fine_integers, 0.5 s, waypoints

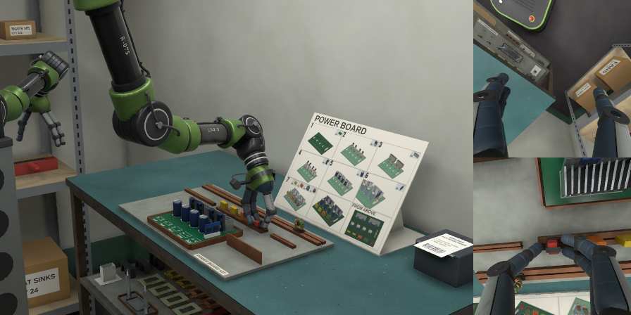R 509 -303 38, 0 0 -100, 25 97 0, 29, tips 0 -23 145, 12 22 146, -12 22 146. L 324 412 175, 0 0 -100, -35 94 0, 126, tips 0 75 145, 12 -74 147, -12 -74 147. Base. Camera -685 -1256 654, 73 63 -28, 65 -76 0
50880,-30251,3781,-3953,-31143,-17,2866,0,-2343,14488,1152,2223,14636,-1151,2242,14619,32385,41161,17510,-5507,30912,20,12610,0,7518,14543,1151,-7408,14653,-1152,-7408,14653,0,0,0

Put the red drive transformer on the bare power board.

50905,-30286,3761,-3953,-31155,-18,1870,0,-1904,14486,1151,1591,14637,-1152,1656,14619,32359,41161,17516,-5508,30912,13,12610,0,7520,14542,1151,-7410,14652,-1151,-7410,14652,-1,0,5
